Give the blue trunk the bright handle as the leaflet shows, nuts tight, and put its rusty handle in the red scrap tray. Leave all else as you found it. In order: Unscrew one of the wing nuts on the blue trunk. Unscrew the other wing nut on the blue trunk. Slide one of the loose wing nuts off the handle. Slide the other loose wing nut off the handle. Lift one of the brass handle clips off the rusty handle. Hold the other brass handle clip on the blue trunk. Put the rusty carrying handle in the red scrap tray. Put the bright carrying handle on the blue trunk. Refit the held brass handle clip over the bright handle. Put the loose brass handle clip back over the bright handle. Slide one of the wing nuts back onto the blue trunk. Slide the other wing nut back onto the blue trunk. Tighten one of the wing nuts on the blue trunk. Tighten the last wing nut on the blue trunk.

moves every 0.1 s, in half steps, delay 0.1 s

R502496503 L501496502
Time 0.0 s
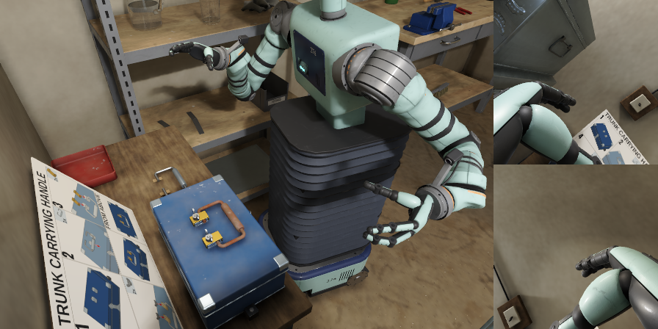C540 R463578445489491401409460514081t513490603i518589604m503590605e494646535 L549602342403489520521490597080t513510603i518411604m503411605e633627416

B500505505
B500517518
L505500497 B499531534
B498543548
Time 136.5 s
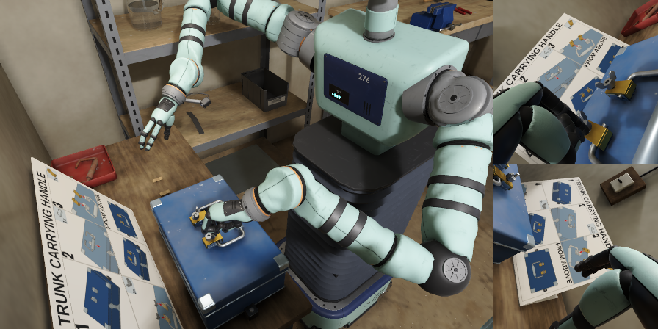C540 R436625422464591478470467411081t513490603i518586605m503589605e470555515 L480635354471596498595529507000t518463567i515462604m505464562e580622326

L486498485
L485498490
L485496497
L484496505i499497501
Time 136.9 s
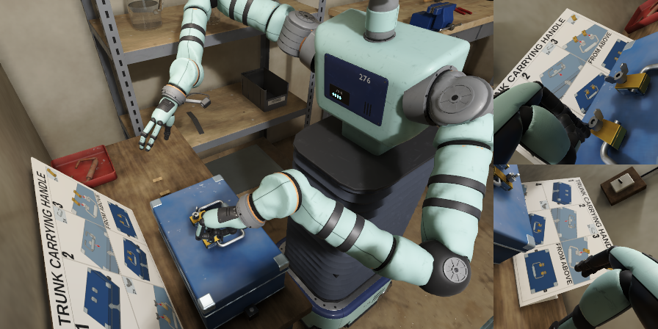C540 R437625422464591478470467410081t513490603i518586605m503589605e470555515 L477636350471596498595529507000t517463567i515465603m505464562e578621326

L486496508i499496502
L490498515i499494502
L493498520i499494502
L500496523i499495502
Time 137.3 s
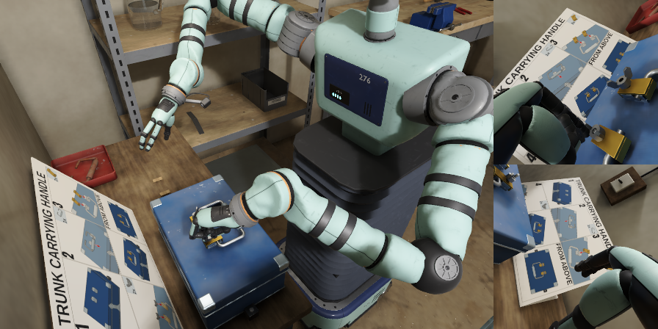C540 R437625422464591478470467410081t513490603i518586605m503589605e470555515 L475636351471596498595529507000t517463567i515464603m505464562e575621327

L505496525i499495502
L510498524i499494502
L515496521i499497501
L519496517
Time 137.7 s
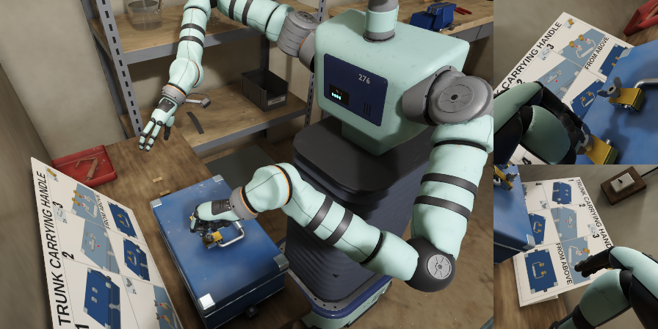C540 R436625422464591478470467410081t513490603i518586605m503589605e470555515 L475636356471596498595529507000t518463567i514456606m505464562e574623329

L519498509i500503499
L520498502i500504499
L520496498i501506498
L517496493i501507498
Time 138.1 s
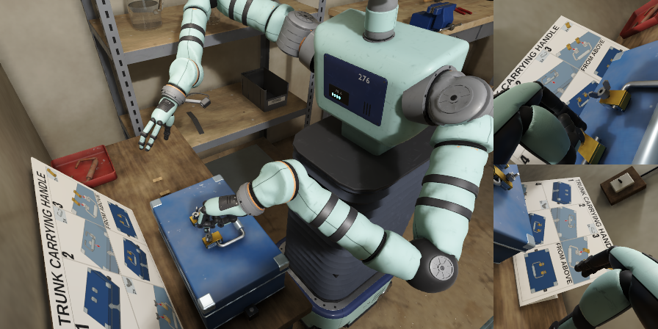C540 R436625422464591478470467411081t513490603i518586605m503589605e470555515 L478636358471596498595530507000t518463567i513453606m505464562e577624329

L512498486i501507498
L510498482i501508498
L506498478
L499498478
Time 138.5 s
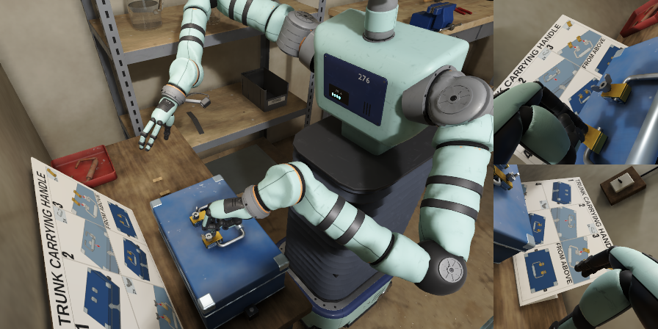C540 R436625422464591478470467411081t513490603i518586605m503589605e470555515 L480636356471596498595530507000t518463567i514458605m505464562e579623327

L496496477
L490496478i500501500
L485498483i499498501
L485498490
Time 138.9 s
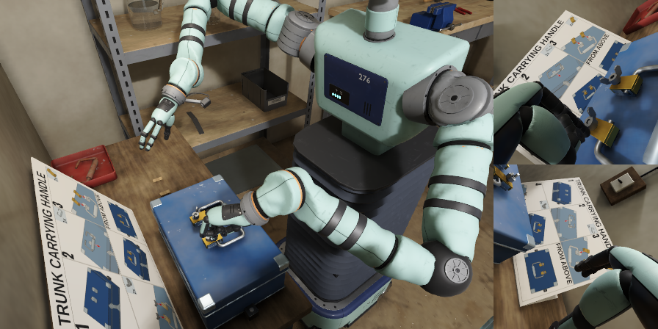C540 R437625422464591478470467410081t513490603i518586605m503589605e470555515 L479636352471596498595529507000t517463567i515464603m505464562e580622326

L485496497i499495502
L485496502
L486498508i499494502
L490498515i499496502
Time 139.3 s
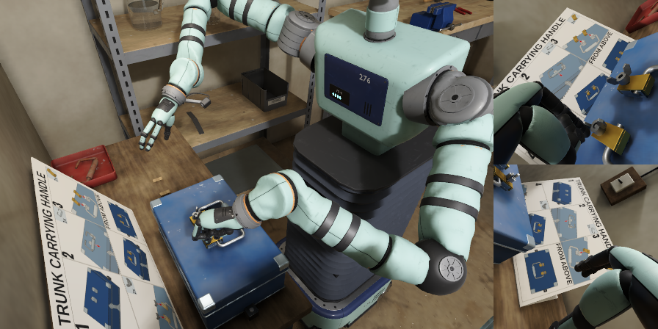C540 R437625422464591478470467410081t513490603i518586605m503589605e470555515 L476636350471596498595529507000t517463567i515464603m505464562e577621327

L495496519i499496501
L499496522i499496501
L503498524
L509498523i499497501
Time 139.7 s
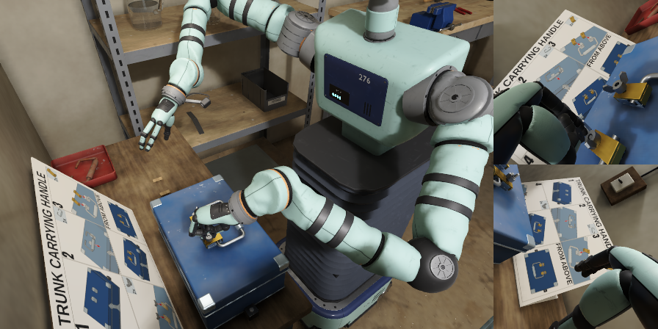C540 R437625422464591478470467410081t513490603i518586605m503589605e470555515 L474636353471596498595529507000t518463567i515460604m505464562e575622328

L515496521
L517496518i500501500
L519498512
L521498504i500503499
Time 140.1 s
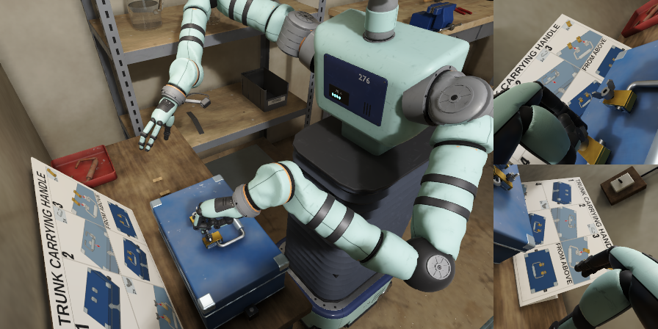C540 R436625422464591478470467410081t513490603i518586605m503589605e470555515 L476636357471596498595530507000t518463567i514454606m505464562e575624329

L520496498i501505498
L517496493
L514498487i501505499
L511498484
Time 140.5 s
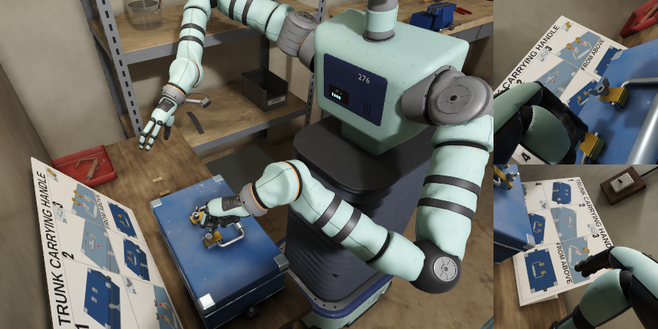C540 R436625422464591478470467411081t513490603i518586605m503589605e470555515 L479636357470596498595530507000t518463567i514458605m505464562e578624328

L507498480
L501498478i500503499
L497496479
L497496483
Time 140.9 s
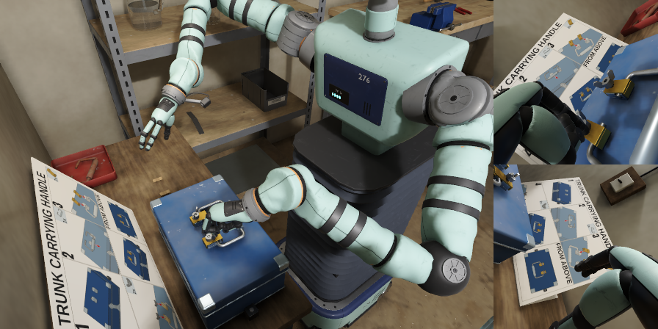C540 R437625422464591478470467411081t513490603i518586605m503589605e470555515 L480636354471596498595529507000t518463567i515461604m505464562e580623327

hold
hold
Li499498501
L501498497i499497501
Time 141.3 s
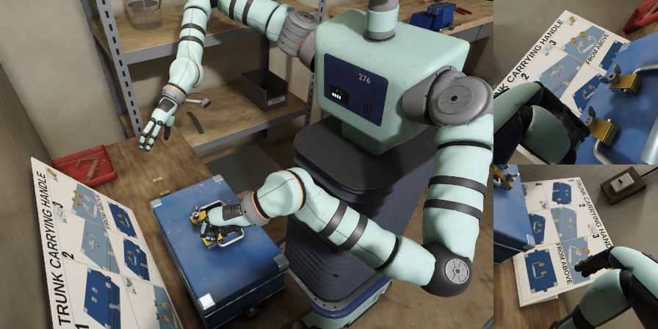C540 R437625422464591478470467410081t513490603i518586605m503589605e470555515 L480636352471596498595529507000t518463567i515463603m505464562e580623326

L494498494
L488498488
L485498490
L484496496i498494502
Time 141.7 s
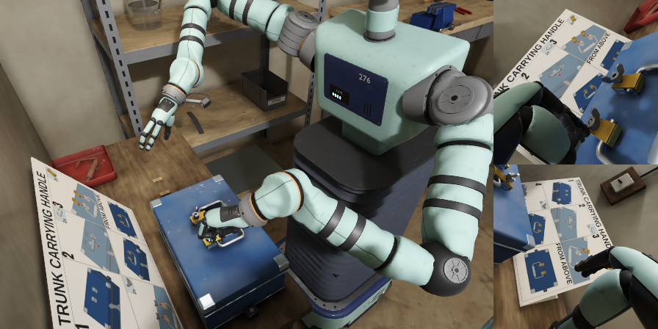C540 R437625422464591478470467411081t513490603i518586605m503589605e470555515 L478636351471596498595529507000t517463567i515464603m505464562e579622326

L484496500
L486496508i499495502
L490498515i499494502
L495498519
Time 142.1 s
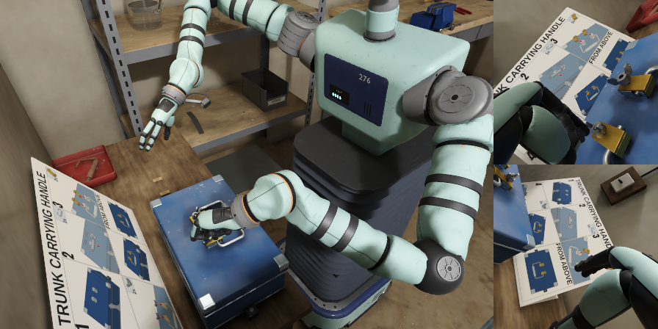C540 R437625422464591478470467410081t513490603i518586605m503589605e470555515 L475636350471596498595529507000t517463567i515462604m505464562e576622327

L499496522
L503496524i499496501
L509498523
L514498520i499500500
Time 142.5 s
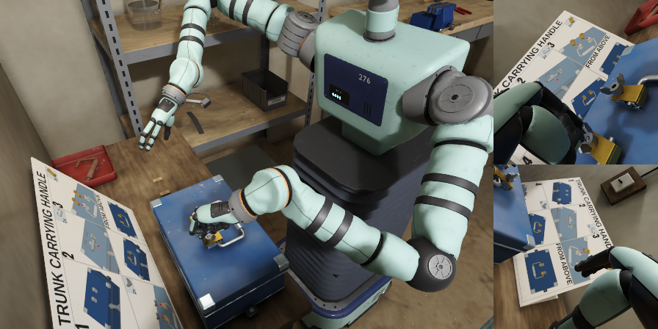C540 R437625422464591478470467410081t513490603i518586605m503589605e470555515 L474636354471596498595529507000t518463567i514457606m505464562e574623329

L517496518
L520498514i500502500
L520498507i500502499
L519496501
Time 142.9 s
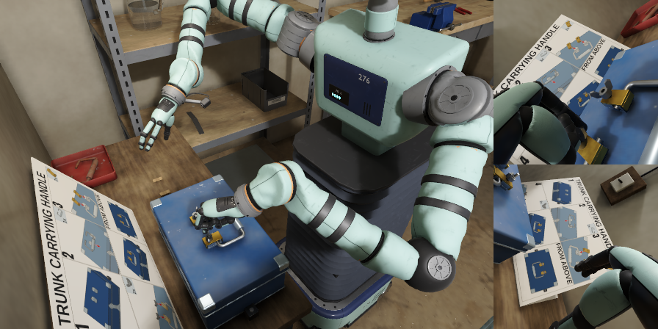C540 R436625422464591478470467410081t513490603i518586605m503589605e470555515 L477636358471596498595530507000t518463567i513454606m505464562e576624329

L518496494i500504499
L516498488i501506499
L511498484i501507498
L507496477
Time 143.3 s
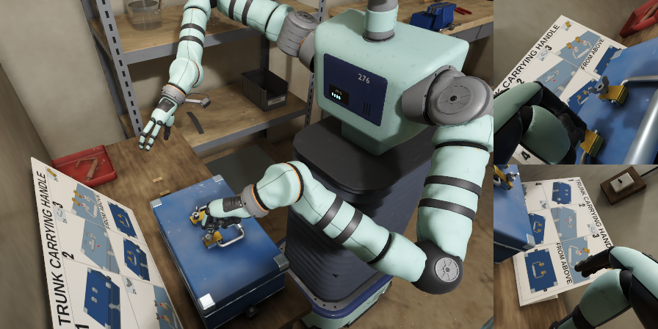C540 R436625422464591478470467411081t513490603i518586605m503589605e470555515 L480636357470596498595530507000t518463567i513453606m505464562e579624328

L502498471i500506498
L496498474i500504499
L491498477i500504499
L485496483i500502499
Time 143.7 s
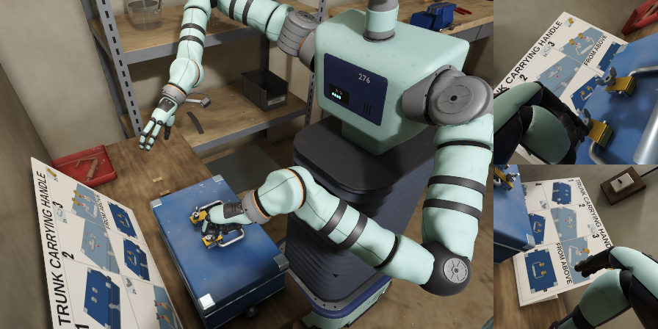C540 R437625422464591478470467410081t513490603i518586605m503589605e470555515 L480636353471596498595529507000t518463567i515463603m505464562e580623327

L484496489i500499500
L485498495i499497501
L486498499i498493503
L488498503i498491504
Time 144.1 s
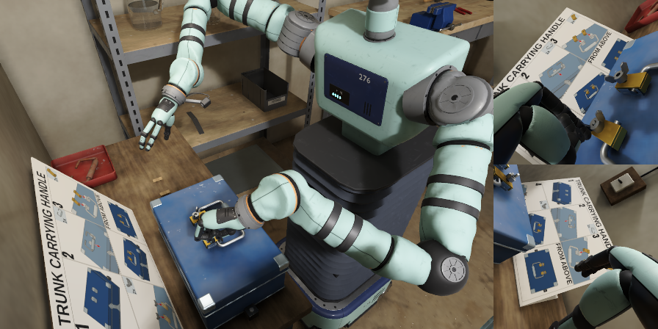C540 R437625422464591478470467410081t513490603i518586605m503589605e470555515 L477636350471596498595529507000t518463567i516468601m505464562e578622327

L490498506i498490504
L490498511
L492498514i498489504
L492498518i497485505
